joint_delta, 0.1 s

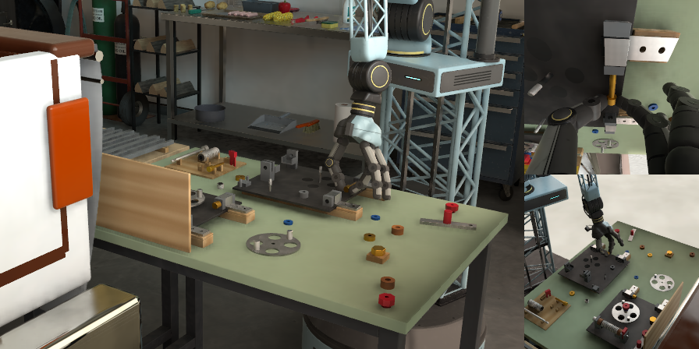R joints -22 40 11 135 38 -16 -119, 514 257 49, 29 10 -95, -34 94 0, 10, tips 0 -18 175, 30 94 176, 0 15 178, -30 94 176. Torso joints 571. Base. Camera 1804 1549 674, -59 -75 -32, -79 61 2

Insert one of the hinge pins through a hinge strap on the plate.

R504499506509495492506490t500512496i500500500m500481492r500500500
